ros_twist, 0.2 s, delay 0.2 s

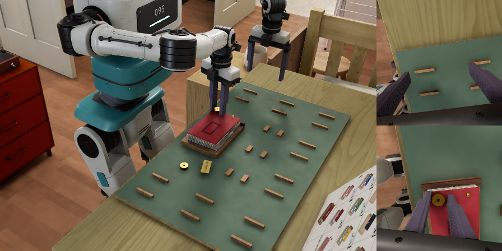R 326 75 75, 0 0 -100, 97 -26 0, 32. L 375 343 105, 0 0 -100, 100 -1 0, 117. Base. Camera 863 -970 844, -43 69 -58, 84 54 1

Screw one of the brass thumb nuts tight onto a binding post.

right_twist: {linear: {x: 0.002, y: 0.000, z: 0.001}, angular: {x: -0.01, y: -0.01, z: -1.91}}
right_gripper: {position: 0.013}
left_twist: {linear: {x: 0.000, y: 0.000, z: 0.000}, angular: {x: 0.00, y: 0.00, z: 0.00}}
left_gripper: {position: 0.117}
cmd_vel: {linear: {x: 0.000, y: 0.000}, angular: {z: 0.00}}
